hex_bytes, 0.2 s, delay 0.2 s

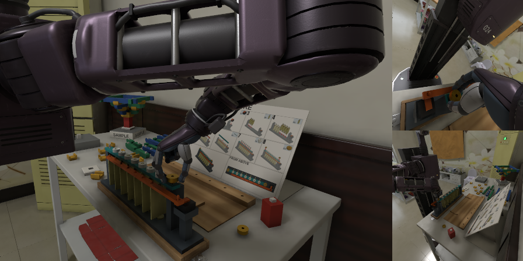R -44 214 468, 0 100 0, -99 0 10, 24, tips 13 21 104, 20 57 106, 5 58 106, -8 36 48, -18 34 43. Base. Camera 1143, 1 23 97, 100 -2 0

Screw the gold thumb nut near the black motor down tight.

7F58007FA8037FC25F9EB8008008008007EA7FF8007F17FA7F97FA8118007FF813800800800
